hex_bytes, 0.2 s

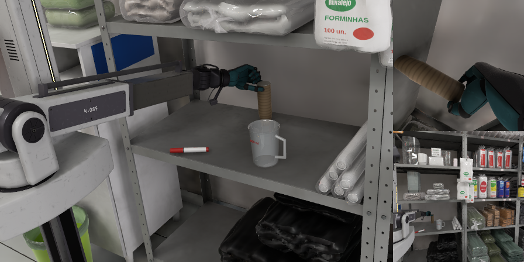R 172 618 1581, 89 24 -38, 39 0 92, 24, tips 15 15 122, 16 74 123, 7 34 83, -8 31 75, -17 31 67. Camera 1400, -5 44 90, 99 11 0

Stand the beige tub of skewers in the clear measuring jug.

7FA7FE7FE800800800E827FB80C8037F87EF7FF8027EF7E18027F87E48068017EA
